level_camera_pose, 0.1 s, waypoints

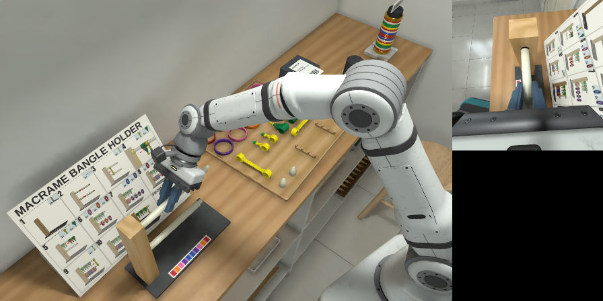R -145 779 498, -38 82 -44, -76 0 65, 15. Base. Camera 1015, 0 76 65, 100 0 0
R464695374462582456424500565015 B500500500

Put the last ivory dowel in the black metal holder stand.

R462694373463582456424500565000
